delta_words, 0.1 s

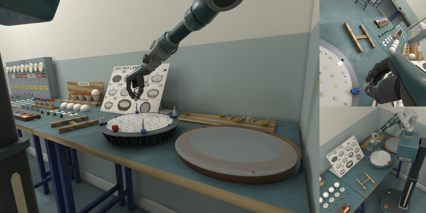R -110 118 807, -6 99 15, -94 -11 31, 5, tips 15 37 125, 24 57 125, 6 57 126, -10 42 58, -22 41 52. Base. Camera 249, -1 21 98, 100 5 0

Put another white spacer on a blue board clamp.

R left 1 down 8 away 7 tipaway 0 close 5t500506498i499497499m500497499r500501499l500500500 B500500500
